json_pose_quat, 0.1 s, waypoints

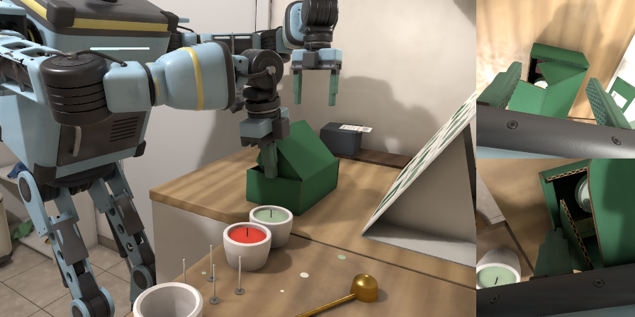R 568 28 934, 8 15 -99, 0 99 15, 0. L 547 261 1051, 6 -7 -100, 100 0 6, 80. Base. Camera 926 -591 1185, -55 78 -30, 81 58 1
{"right": {"position": [0.568, 0.028, 0.934], "rotation": [0.040, 0.001, 0.996, 0.077], "gripper": 0.000}, "left": {"position": [0.547, 0.261, 1.051], "rotation": [0.046, 0.707, 0.705, -0.006], "gripper": 0.080}, "base": [0.000, 0.000, 0.000]}

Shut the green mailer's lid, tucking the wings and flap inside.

{"right": {"position": [0.569, 0.028, 0.923], "rotation": [0.042, 0.003, 0.996, 0.072]}, "left": {"position": [0.546, 0.211, 1.041], "rotation": [0.047, 0.702, 0.711, -0.004], "gripper": 0.089}}
